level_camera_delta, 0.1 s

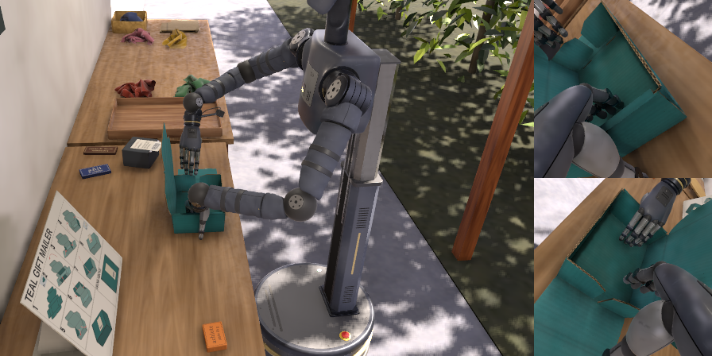R -221 958 1618, -7 100 6, 10 7 -99, 96, tips 15 -13 123, 21 106 124, 4 106 125, -12 107 122, -28 103 103. L -170 1045 1351, -7 100 -1, 14 0 -99, 90, tips 15 6 125, 21 -100 125, 4 -99 125, -12 -99 121, -28 -98 106. Base. Camera 1062, 3 53 85, 100 -5 0

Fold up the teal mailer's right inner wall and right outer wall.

R498501500500500500500t500500500i500500500m500500500r500500500l500501499 L500510499496499498503t500500499i499501500m496493501r500500500l500499500 B500500500
